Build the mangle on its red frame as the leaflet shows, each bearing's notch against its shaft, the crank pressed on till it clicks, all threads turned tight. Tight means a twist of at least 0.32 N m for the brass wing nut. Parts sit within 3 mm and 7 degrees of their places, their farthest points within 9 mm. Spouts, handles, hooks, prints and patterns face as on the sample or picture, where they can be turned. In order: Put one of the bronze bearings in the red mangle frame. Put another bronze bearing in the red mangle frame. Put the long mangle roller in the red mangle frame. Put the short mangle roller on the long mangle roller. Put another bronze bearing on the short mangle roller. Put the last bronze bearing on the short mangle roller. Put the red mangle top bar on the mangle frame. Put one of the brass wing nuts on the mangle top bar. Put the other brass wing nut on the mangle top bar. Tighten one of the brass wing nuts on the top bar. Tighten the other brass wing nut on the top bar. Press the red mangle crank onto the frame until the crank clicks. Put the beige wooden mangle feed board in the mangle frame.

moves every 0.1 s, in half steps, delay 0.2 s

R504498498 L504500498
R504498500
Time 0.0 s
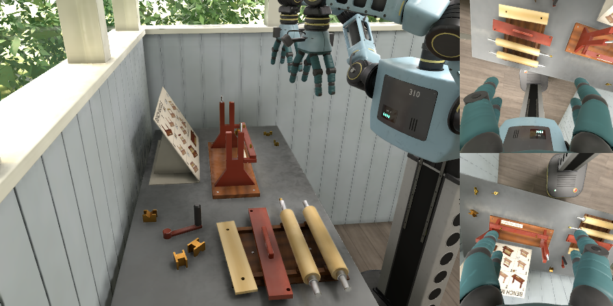C526 R550565563500600500533500406112t519434631i519566631m481566631r481434631e614524603 L554560479500600500467500594112t519566631i519434631m481434631r481566631e614521433

R503498506498502500500
R504500518494506503500
R503502530490510503500 L502498500
R505504544488514503500
R504508554484518502500e520544538
R504516560480520502500e519560546
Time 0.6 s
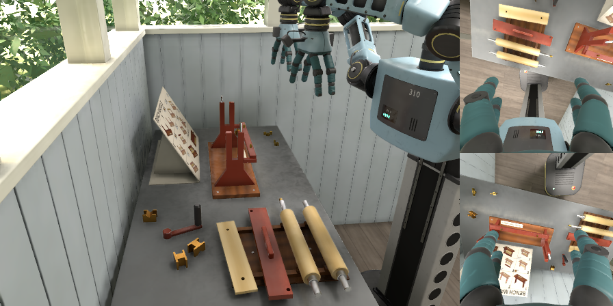C526 R550566566499600496530496405112t519434631i519566631m481566631r481434631e616526605 L554560479500600500467500594112t519566631i519434631m481434631r481566631e614521433

R505526562476520501500e518574552
R504536558474520499500e514586553
R501548550472518497500e505594550
R498558536469512495500e497604547
R492566519471506493500e480608540
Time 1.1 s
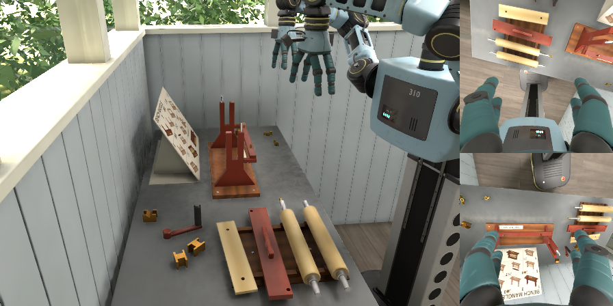C526 R550570578497598481517482403112t519434631i519566631m481566631r481434631e620539614 L554560479500600500467500594112t519566631i519434631m481434631r481566631e613521433

R486570500473500491500e463608532
R480568478479494490500e446604522 L504500498
R474562461483488490500e433590511
R470554445491484491500e422576500 Le496502502
R469542435497480494500e413558493
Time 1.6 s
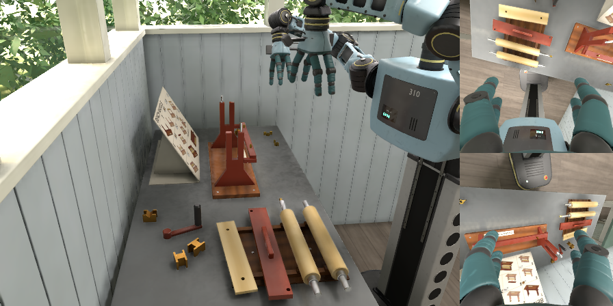C526 R548585580501591459512459409112t519434631i519566631m481566631r481434631e616561622 L554560479500600500467500594112t519566631i519434631m481434631r481566631e613521433

R468530431506478497500e412540483 Le498504504
R470518431514478500500e413520477 Le498500504
R473508437521478504500e417498477
R474498446525482507500
R477490458529486509500
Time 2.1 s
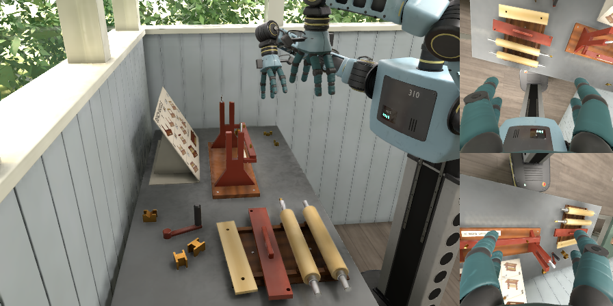C526 R540593567511592461524460412112t519434631i519566631m481566631r481434631e599573621 L554560479500600500467500594112t519566631i519434631m481434631r481566631e614521433

R479486470531490511500e447470472
R482480480532492513500e461454476 Le498498500
R483478490530496513500e474452481
R486476500528500513500e484450484
R489474507525502511500e490450485
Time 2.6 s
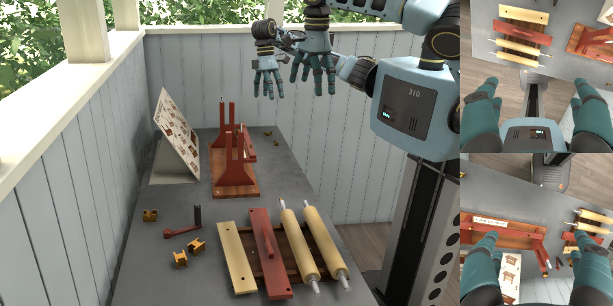C526 R535591560508598482534480408112t519434631i519566631m481566631r481434631e585568615 L554560479500600500467500594112t519566631i519434631m481434631r481566631e614521433

R493478509521504510500e497462490
R495484509517504508500e497472492
R498490504
R500494502
R502496500502500502500
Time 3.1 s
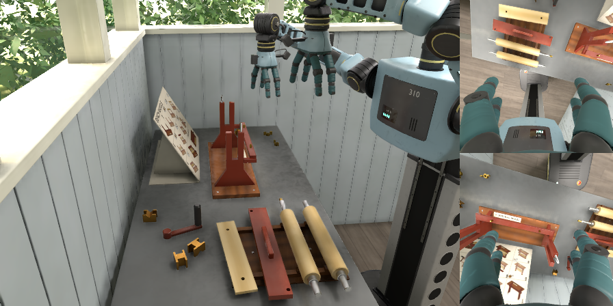C526 R532587562501600499533498406112t519434631i519566631m481566631r481434631e583559613 L554560479500600500467500594112t519566631i519434631m481434631r481566631e614521433

hold
hold
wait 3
R506498497
hold
hold
